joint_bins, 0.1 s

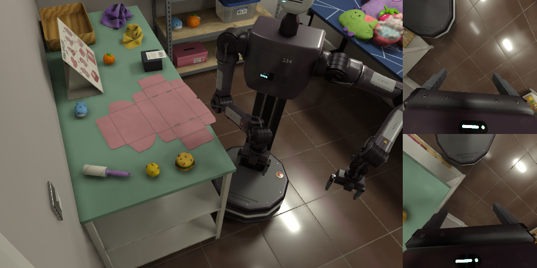R joints 13 -1 -46 103 15 -113 32, 400 25 867, 4 -4 -100, 1 100 -3, 110. L joints -20 83 -6 109 -68 -15 106, 324 427 809, 0 0 -100, 0 100 0, 110. Torso joints 745. Base. Camera 1267 84 2015, -63 -22 -75, -37 93 4

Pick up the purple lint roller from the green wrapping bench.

128 133 139 128 121 131 124 255 128 128 128 128 128 128 128 255 128 128 128 128
